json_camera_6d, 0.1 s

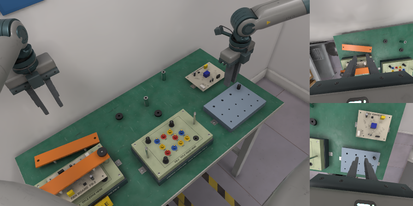R 296 -87 952, 6 64 77, 79 -50 35, 23. L -319 9 748, 7 63 77, 79 -51 34, 35. Base. Camera 819, -7 -63 -77
{"right": {"position": [0.296, -0.087, 0.952], "rotation": [-0.610, -0.583, 0.537, 0.790, -0.502, 0.352], "gripper": 0.023}, "left": {"position": [-0.319, 0.009, 0.748], "rotation": [-0.607, -0.586, 0.536, 0.791, -0.507, 0.342], "gripper": 0.035}, "base": [0.000, 0.000, 0.000]}

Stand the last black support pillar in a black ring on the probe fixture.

{"right": {"position": [0.351, -0.092, 1.001], "rotation": [-0.609, -0.582, 0.539, 0.790, -0.508, 0.344], "gripper": 0.023}, "left": {"position": [-0.318, 0.009, 0.748], "rotation": [-0.607, -0.586, 0.537, 0.791, -0.507, 0.342], "gripper": 0.035}, "base": [0.000, 0.000, 0.000]}
